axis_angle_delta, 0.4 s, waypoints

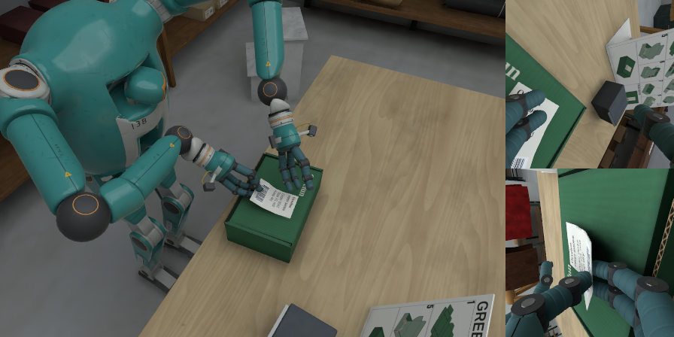R 504 -30 911, 81 19 -55, -53 -13 -84, 0, tips 0 -5 145, 12 8 146, -12 8 146. L 616 -11 974, 59 -49 -64, 50 -41 77, 88, tips 0 53 146, 12 -52 147, -12 -52 147. Base. Camera 795 -555 1674, -33 57 -75, 88 48 -1

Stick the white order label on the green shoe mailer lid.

right position: 0.0 0.0 0.0; rotation: 0.25 -0.83 0.50 0.1; thumb: 0.0 0.9 -0.4; index: 0.0 -0.7 -0.4; middle: 0.0 -0.7 -0.3
left position: -0.7 -3.5 -2.9; rotation: 0.18 -0.22 0.96 0.1; gripper: 8.8; thumb: 0.0 0.0 0.0; index: 0.0 0.0 0.0; middle: 0.0 0.0 0.0
base: 0.0 0.0 0.0
